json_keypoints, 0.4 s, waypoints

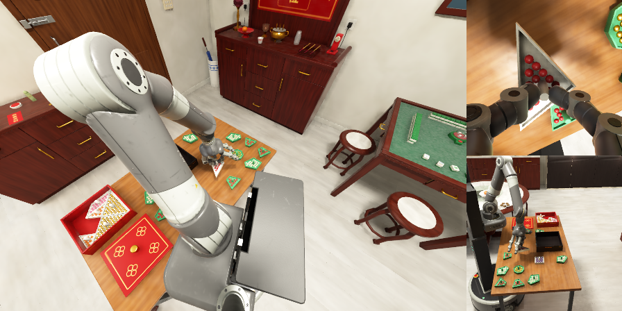R 166 -357 117, -9 -7 -99, -81 -58 11, 7, tips 0 -16 175, 30 109 169, 0 14 177, -30 109 169. Base. Head -76 53. Camera -41 85 812, 15 -58 -80, -97 -25 0
{"arm": {"points": [176.2, -348.2, 236.0, 176.8, -349.1, 115.3, 154.7, -364.8, 118.4], "thumb": [0.0, -16.5, 175.4], "index": [30.3, 108.9, 168.9], "middle": [0.0, 14.1, 177.4], "ring": [-30.3, 108.9, 168.8]}, "base": [0.0, 0.0, 0.000], "head": [-1.321, 0.929]}

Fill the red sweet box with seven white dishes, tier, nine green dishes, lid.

{"arm": {"points": [257.8, -277.7, 262.0, 256.1, -281.3, 141.7, 247.1, -299.0, 144.0], "thumb": [0.0, -5.6, 171.1], "index": [30.3, 97.7, 174.8], "middle": [0.0, -2.4, 170.3], "ring": [-30.3, 97.7, 174.8]}}
